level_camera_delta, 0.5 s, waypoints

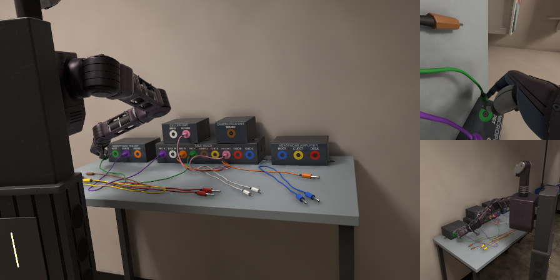R -473 316 1458, 26 64 72, -94 0 34, 2, tips 12 29 105, 13 50 105, 6 38 52, -9 36 47, -18 35 43. Base. Camera 363, -2 19 98, 100 8 0

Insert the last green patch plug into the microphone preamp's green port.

R494510484493500503498t503510497i502491497m500500500r500500500l500500500 B500500500
